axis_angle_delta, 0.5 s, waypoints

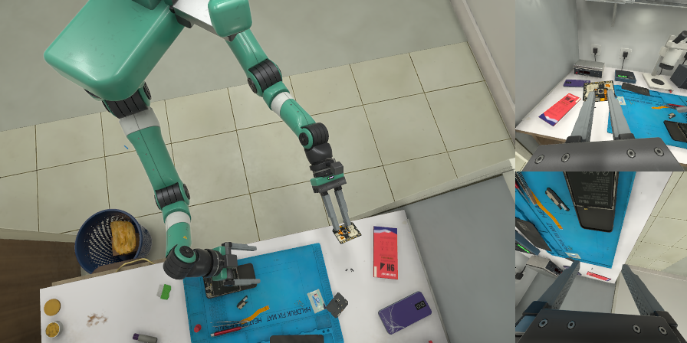R 498 -405 96, 63 31 -72, -59 79 -18, 80. L 646 -193 194, 73 -63 -27, -61 -77 18, 23. Base. Camera 494 -365 1021, -13 22 -97, 86 50 -1

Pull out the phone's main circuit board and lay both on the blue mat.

right position: 0.0 -0.1 0.1; rotation: 0.67 -0.10 0.74 0.2
left position: 0.0 0.0 0.0; gripper: 0.0
base: 0.1 0.0 -1.3
